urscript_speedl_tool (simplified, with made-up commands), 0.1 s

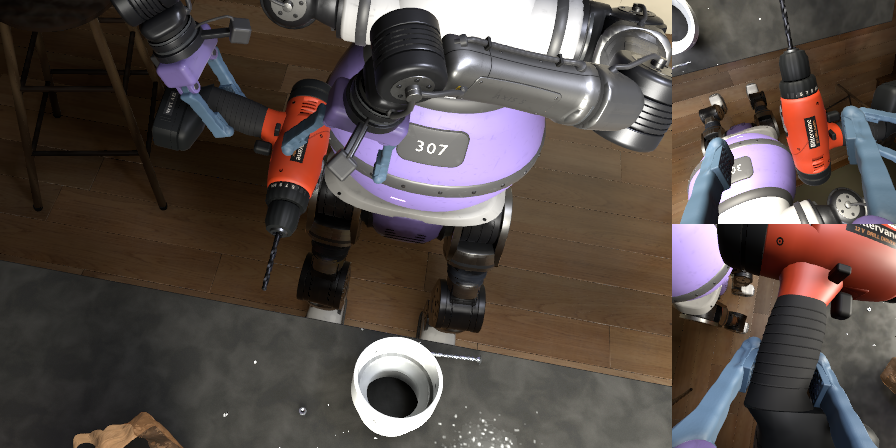R -105 786 696, 44 89 -11, -27 1 -96, 41. L 41 699 557, -27 95 17, -95 -29 10, 100. Camera 1104, 5 83 55, 100 -6 0

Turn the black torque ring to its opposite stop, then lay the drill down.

right: speedl(in_tool([0.031, -0.062, 0.015, 0.04, 0.02, -0.13]), a=5)
right: rq_move(253)
left: speedl(in_tool([-0.002, 0.008, 0.030, -0.14, -0.04, -0.03]), a=5)
left: rq_move(0)
